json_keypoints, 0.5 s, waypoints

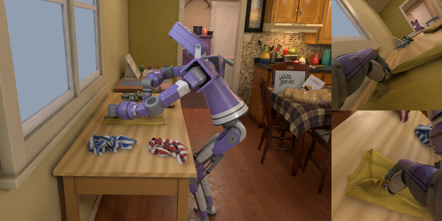R 404 129 842, 11 -39 -91, -24 88 -40, 2, tips 16 41 122, 21 57 125, 5 57 124, -13 54 122. L 643 197 829, 32 -50 -80, -44 67 -59, 0, tips 16 -42 122, 22 -56 125, 4 -55 125, -13 -51 122. Base. Camera -308 1796 1450, 32 -90 -30, -94 -34 2
{"right": {"points": [391.1, 176.0, 951.6, 406.4, 119.7, 846.2, 401.1, 138.9, 837.5], "thumb": [16.2, 40.5, 122.2], "index": [21.0, 57.3, 124.7], "middle": [4.6, 57.2, 123.7], "ring": [-12.6, 54.4, 121.5]}, "left": {"points": [603.7, 257.1, 925.9, 638.2, 204.0, 823.4, 647.0, 190.6, 835.3], "thumb": [16.5, -42.3, 122.5], "index": [21.8, -56.2, 125.2], "middle": [4.0, -55.4, 124.9], "ring": [-12.8, -50.7, 121.6]}, "base": [0.0, 0.0, 0.000]}

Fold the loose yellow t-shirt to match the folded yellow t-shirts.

{"right": {"points": [387.7, 183.4, 944.0, 403.8, 125.6, 839.6, 398.8, 143.1, 831.1], "thumb": [17.0, 50.0, 118.5], "index": [20.5, 50.1, 122.3], "middle": [4.7, 54.9, 122.8], "ring": [-12.6, 55.0, 121.5]}, "left": {"points": [600.9, 262.3, 921.7, 636.4, 208.0, 820.3, 645.0, 194.6, 832.5], "thumb": [16.5, -53.2, 118.3], "index": [20.8, -47.3, 122.1], "middle": [4.3, -52.4, 123.2], "ring": [-12.8, -50.6, 121.6]}, "base": [0.0, 0.1, 0.000]}
